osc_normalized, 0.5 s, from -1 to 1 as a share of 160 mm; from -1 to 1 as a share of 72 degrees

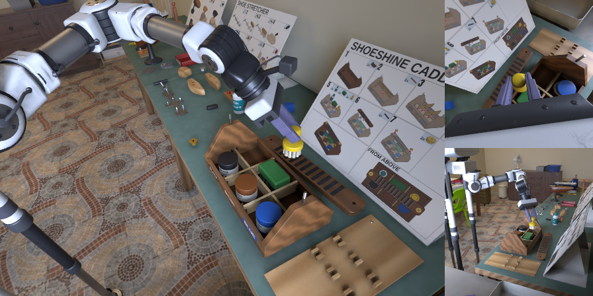R 723 -280 177, 38 -51 -77, -80 -60 0, 26. Base. Camera 369 -539 514, 41 63 -66, 79 -61 -9

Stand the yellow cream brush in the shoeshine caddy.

[-0.269, -0.383, -0.221, 0.004, 0.000, -0.057, 1.00, 0.000, 0.000, 0.000]
